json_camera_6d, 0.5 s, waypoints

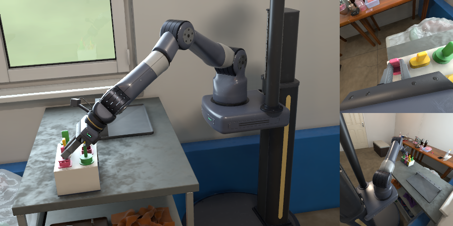R -322 122 1232, -70 71 11, -20 -34 92, 21. Base. Camera 683, -4 -93 -36
{"arm": {"position": [-0.322, 0.122, 1.232], "rotation": [-0.688, -0.618, -0.380, -0.199, -0.344, 0.918], "gripper": 0.021}, "base": [0.000, 0.000, 0.000]}

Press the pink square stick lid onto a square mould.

{"arm": {"position": [-0.320, 0.128, 1.235], "rotation": [-0.688, -0.617, -0.381, -0.199, -0.345, 0.917], "gripper": 0.000}, "base": [0.000, 0.000, 0.000]}
